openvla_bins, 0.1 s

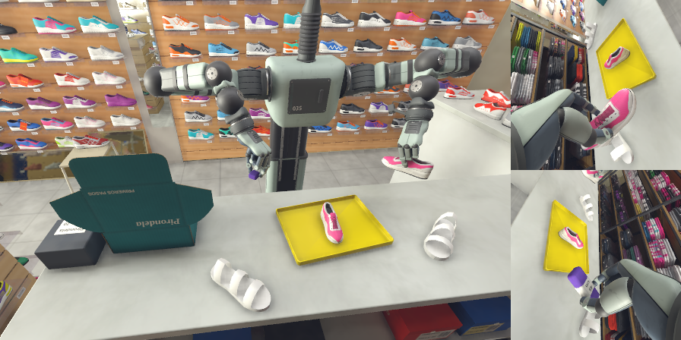R 4 5 672, -11 89 44, 84 32 -44, 12, tips 13 21 104, 13 54 105, 5 38 52, -8 36 47. L 443 -26 705, 31 83 46, 66 -54 52, 16, tips 13 -18 105, 13 -55 105, 5 -38 53, -9 -36 47. Base. Camera 586, -1 -81 -59

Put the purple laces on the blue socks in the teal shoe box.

129 128 128 128 128 128 0 128 128 128 128 128 128 128 128 128 128 128 128 129 128 128 128 128 128 2 128 128 128 128 128 128 128 128 128 128 128 128 127 123 128
